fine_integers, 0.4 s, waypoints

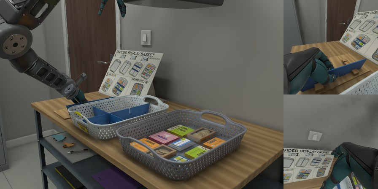R 543 -148 463, 9 2 -100, -54 -84 -7, 96, tips 15 -12 123, 21 106 124, 4 106 125, -13 107 122. L 451 69 43, -3 -61 -79, -98 17 -10, 11, tips 15 -34 124, 21 -59 126, 4 -60 126, -13 -60 121. Base. Camera -530 591 367, 73 -64 -25, -66 -75 0
54252,-14768,46283,-29668,8825,-1278,9600,1493,-1202,12307,2112,10563,12425,394,10632,12533,-1255,10667,12163,45110,6900,4347,16533,-20354,6721,1076,1521,-3375,12403,2088,-5944,12555,369,-5958,12566,-1298,-5982,12129,0,0,0

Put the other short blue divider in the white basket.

54253,-14762,46226,-29667,8825,-1278,9600,1492,-1200,12307,2112,10562,12425,393,10631,12533,-1256,10665,12164,45096,6914,4262,16562,-20310,6727,0,1528,-4128,12473,2091,-5046,12580,366,-5059,12590,-1202,-5178,12138,65,-7,-1
